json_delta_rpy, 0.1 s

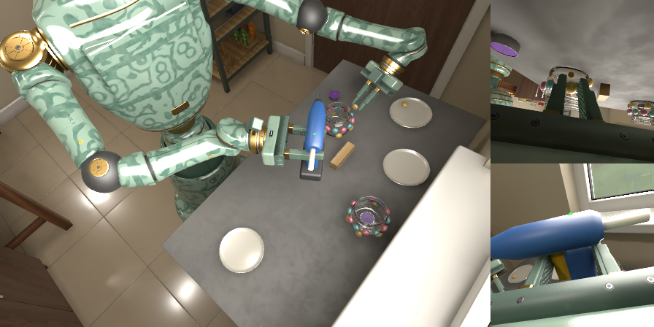R 568 176 1036, 73 69 0, 69 -73 0, 50. L 447 456 849, -7 -71 -70, 100 -9 -1, 18. Base. Camera 852 -113 1625, -50 19 -84, 57 81 -16

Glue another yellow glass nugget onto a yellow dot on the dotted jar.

{"right": {"grip": 0.44}, "left": {"position": {"x": -0.1, "y": -5.7, "z": -7.2}, "grip": 0.13}}
